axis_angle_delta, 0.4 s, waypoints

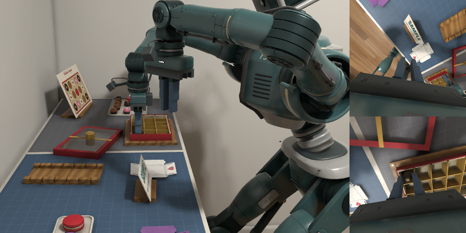R 439 -158 44, 0 -1 -100, -13 -99 1, 25. L 410 163 205, -1 1 -100, 54 -84 -1, 16. Base. Camera 612 1070 467, -22 -93 -30, -97 23 2

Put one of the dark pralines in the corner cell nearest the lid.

right position: 0.0 0.0 0.0; gripper: 3.2
left position: -0.1 0.0 0.0; rotation: 0.08 -0.99 0.07 0.5
base: 0.0 0.0 0.0
